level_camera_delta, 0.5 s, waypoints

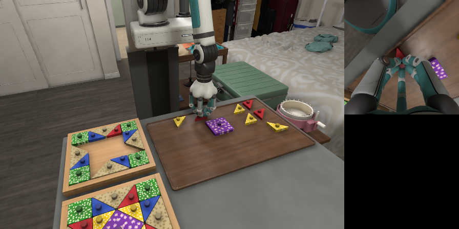R 107 504 724, 0 100 0, 26 0 -97, 15, tips 0 -15 147, 15 -5 147, 10 13 147, -8 12 147, -13 -4 147. Base. Camera 537, -2 58 82, 100 4 0

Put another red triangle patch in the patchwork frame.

R500499499500500500485t500508497i489504495m494491496r507490495l511504495
